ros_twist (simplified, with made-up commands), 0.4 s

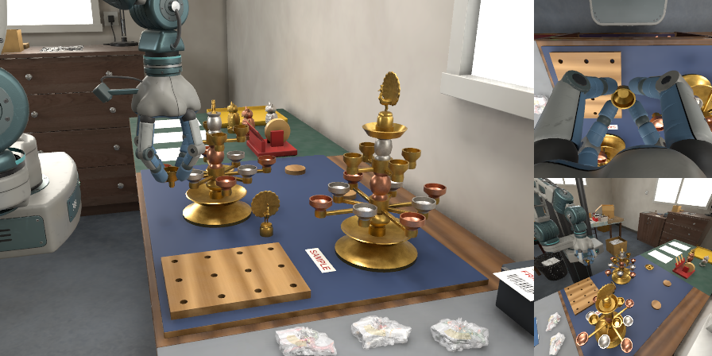R 335 -28 186, 1 -1 -100, 71 70 0, 28, tips 0 -23 157, 24 0 158, 0 24 157, -23 0 158. Base. Camera 270 -872 460, 25 91 -33, 96 -27 0

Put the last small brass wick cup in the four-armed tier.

twist: {linear: {x: 0.032, y: 0.210, z: 0.073}, angular: {x: 0.00, y: 0.00, z: 0.00}}
gripper: {position: 0.013}
thumb: {thumb_x: 0.000, thumb_y: 0.000, thumb_z: 0.000}
index: {index_x: 0.000, index_y: 0.000, index_z: 0.000}
middle: {middle_x: 0.000, middle_y: 0.000, middle_z: 0.000}
ring: {ring_x: 0.000, ring_y: 0.000, ring_z: 0.000}
cmd_vel: {linear: {x: 0.000, y: 0.000}, angular: {z: 0.000}}
